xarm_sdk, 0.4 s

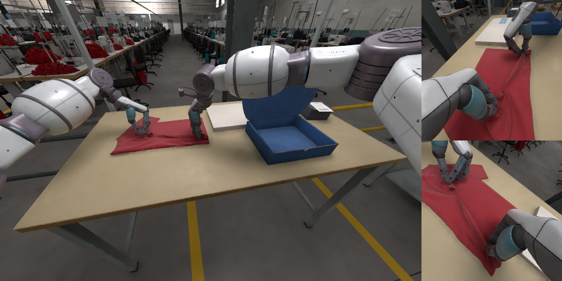R 795 -62 34, -38 1 -93, 91 21 -37, 0, tips 21 48 154, 31 63 155, 6 61 154. L 869 199 34, -41 -1 -91, -53 82 23, 0, tips 19 -48 153, 31 -63 155, 7 -63 154. Base. Camera 259 -17 430, 76 -15 -63, -20 -98 0
right.set_servo_cartesian([794.6, -62.1, 33.8, -158.2, -4.9, 101.0])
right.set_gripper_position(0)
right.move_thumb(20.5, 47.6, 153.7)
right.move_index(30.7, 62.7, 155.0)
right.move_middle(5.9, 61.1, 154.3)
left.set_servo_cartesian([869.3, 199.0, 34.3, 165.7, -19.9, -142.1])
left.set_gripper_position(0)
left.move_thumb(18.9, -48.5, 153.2)
left.move_index(30.6, -63.0, 155.0)
left.move_middle(6.9, -63.1, 153.7)
base.move(0.0, 0.0, 0.0)

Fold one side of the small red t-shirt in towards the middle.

right.set_servo_cartesian([797.8, -62.7, 34.4, -158.9, -4.6, 100.6])
right.move_thumb(23.1, 58.6, 147.7)
right.move_index(29.2, 60.7, 152.5)
right.move_middle(5.9, 66.6, 152.8)
left.set_servo_cartesian([870.8, 199.7, 34.8, 165.6, -19.8, -142.1])
left.move_thumb(22.9, -58.0, 148.2)
left.move_index(29.1, -61.5, 152.0)
left.move_middle(5.9, -69.6, 152.7)
base.move(0.1, 0.0, 0.0)
